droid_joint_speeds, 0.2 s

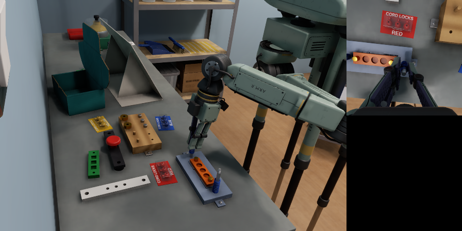R joints -88 93 73 139 84 93 122, 562 105 77, 18 2 -98, 13 -99 0, 16. Torso joints 568. Base. Camera 920 764 611, -34 -79 -51, -93 35 7

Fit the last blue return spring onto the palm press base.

[-0.02, -0.07, 0.17, 0.05, 0.16, -0.07, -0.01, 0.92, 0.000, 0.000, 0.000, 0.00]
